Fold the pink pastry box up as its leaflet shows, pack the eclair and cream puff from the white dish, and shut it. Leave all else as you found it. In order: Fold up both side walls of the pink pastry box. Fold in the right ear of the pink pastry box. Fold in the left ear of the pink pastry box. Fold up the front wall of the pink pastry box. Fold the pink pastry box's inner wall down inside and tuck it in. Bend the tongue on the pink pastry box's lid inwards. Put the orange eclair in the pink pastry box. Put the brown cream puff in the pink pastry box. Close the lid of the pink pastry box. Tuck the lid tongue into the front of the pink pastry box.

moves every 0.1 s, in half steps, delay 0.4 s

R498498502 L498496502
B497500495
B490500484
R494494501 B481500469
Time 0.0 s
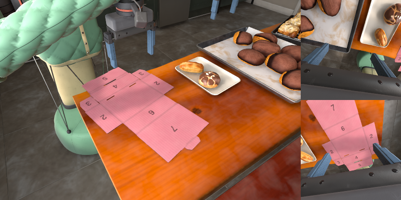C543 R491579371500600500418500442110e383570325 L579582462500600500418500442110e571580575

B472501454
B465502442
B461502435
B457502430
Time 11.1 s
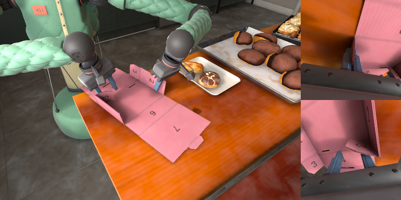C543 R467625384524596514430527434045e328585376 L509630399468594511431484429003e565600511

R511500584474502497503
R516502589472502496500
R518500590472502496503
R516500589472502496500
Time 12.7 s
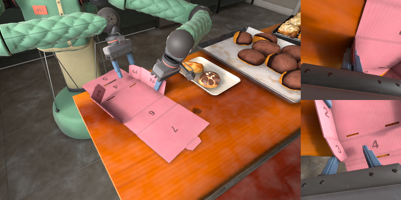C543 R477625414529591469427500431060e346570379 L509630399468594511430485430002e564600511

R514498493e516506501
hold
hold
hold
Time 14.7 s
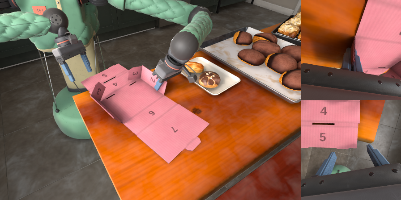C543 R431627411529591470448489415080e301567376 L509629399463592516431484430002e564601510

R509456475495486493500 L493498503498500498500
R515458468511484494500 L493500503495500495500
R515464456521484496500 L495500503493500494500
R519470449527484500500 L495502503493502494500
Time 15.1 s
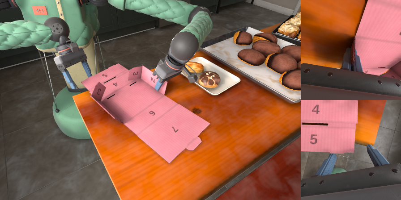C543 R434627406533588466449486415092e300567376 L510629399463592516431485429002e564601510

R525472442531484498500 L495508503
R527474440531486496500 L495514505498506498500
R529488443532492495500
R532500445534494495500
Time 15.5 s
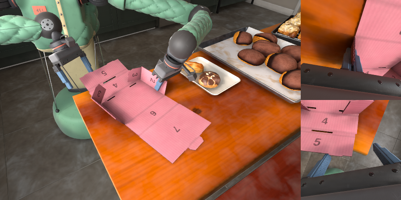C543 R438619397539590482462498407110e294565377 L509630399467594510432484428003e565600512

R534510448534494495500
R532516454534494495500
R533518462533492497500
R534514475529492500500
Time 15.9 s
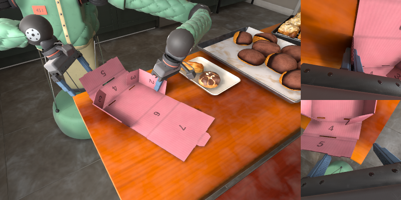C543 R444615386542590509472522407110e295573376 L509630399468595508433483428005e565600512

R538498496518494504500 L494512507509508498500
R544482515507496508500 L494512507511508494500
R545474528498500508500 L493512505512506492500
R543476530494502507500 L491512502512504490500
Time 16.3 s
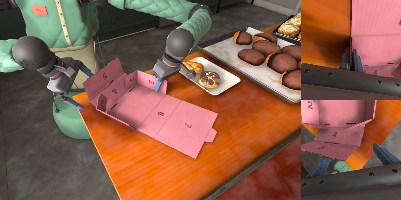C543 R451619378542584534480546413110e303584376 L509630398469595508432484428006e565600513

R538488524492502507500 L491512502513504488500e488512459
R533498517 L490512500511506488500e491502463
R519500508498502502500 L492512500506506493500
hold
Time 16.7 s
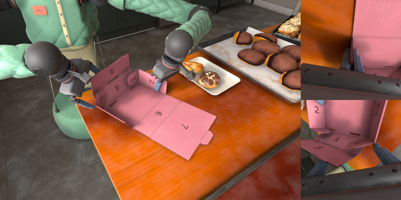C543 R459615382538585538480547414110e314581375 L510630399473595515431492428005e564601507

hold
hold
R514500491502502502500
R529502480503504505500 L496512501500502500500
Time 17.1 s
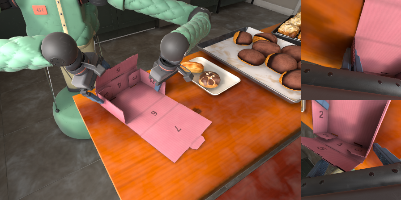C543 R464614384535587535479544413110e320579375 L510630399479595522430501428003e563600503

R530506484499514512500 L498514502
R522508494493522521500 L500514502500500500500
R515512499489524524500
R515514499484524525500
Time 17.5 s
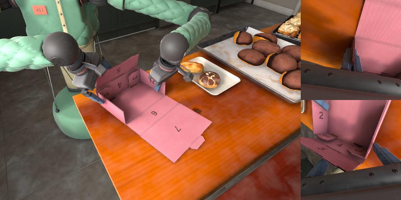C543 R466615382535587536478545413110e324578375 L510630399479595522430501428002e563600503

R520516494484524525500
R527514489482524525500
R520512492482526525500e567454514
R510510500483528521500e552456513
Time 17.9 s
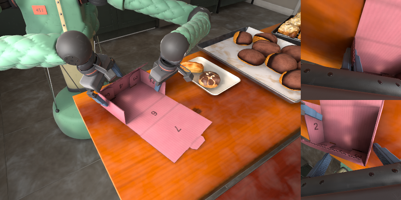C543 R471617381524594525457534416110e332570376 L510630399478595522431501428002e563600503

R499510506484530519500
R492510509484530519500
R485508511486530516500
R481508510487534514500
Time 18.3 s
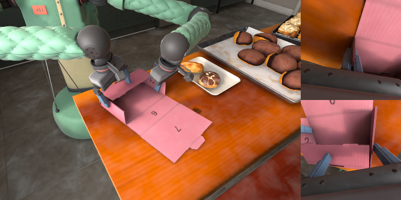C543 R475619379511599512438516423110e343560379 L510630399478595522431501428002e563600503

R476514509492536509500
R472514504497536505500
R469514502499536504500
R469510502499538504500
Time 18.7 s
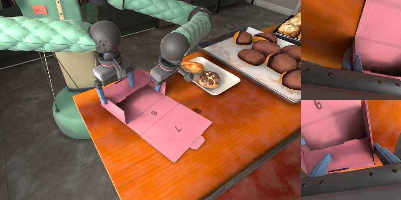C543 R473620381502600501421502439110e346553380 L510630399478595522431501428002e563600503

R469508504500536502500
R470508506499536504500
R474508509499536504500
R481508514499536504490e498492502
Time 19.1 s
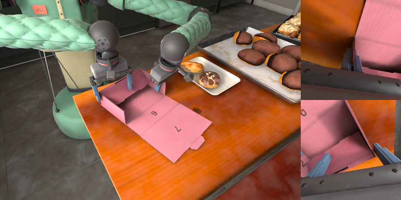C543 R469622382501600500409501459110e342552379 L510630399478595522431501428002e563600503

R488508516499538504500
R497506522499536504475
R504506521500536502500
R508504520502536502485
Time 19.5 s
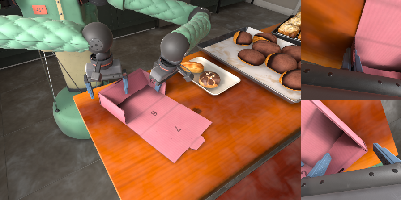C543 R465623383501600500401501486110e339550379 L510630399478595522431501428002e563600503

R511506517502534502500
R511506515500534502488
R512508513500536500500
R510510512502536500491
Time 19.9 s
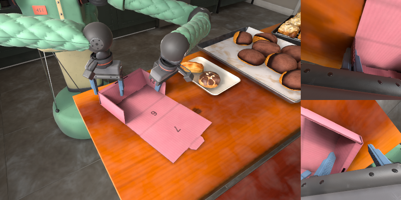C543 R465625386501600499401501515076e341548380 L510630399479595522431501428002e563600503

R508514510502536502500
R507516508502536502497
R507518506502536500500
R505516505502534500500
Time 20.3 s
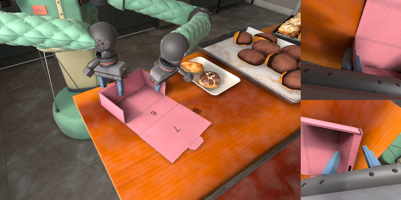C543 R469626389501600499410501545050e344548381 L510630399479595522430501428002e563600503

R501510504500520500484
hold
hold
hold
